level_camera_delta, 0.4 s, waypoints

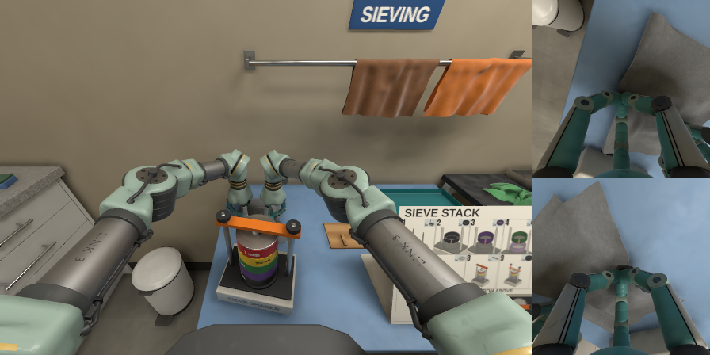R 26 568 521, 1 100 0, 47 -1 -88, 0, tips 0 -9 143, 5 0 142, -8 5 143. L -97 569 527, -1 100 0, 53 1 85, 0, tips 0 8 143, 6 -3 142, -6 -3 143. Base. Head 0 36. Camera 1384, 0 59 81, 100 0 0

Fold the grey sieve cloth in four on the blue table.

R501476499500500502500t500508496i489497494m513493493 L500476500500500499500t500496499i495502498m505502498 B500500500 E500499
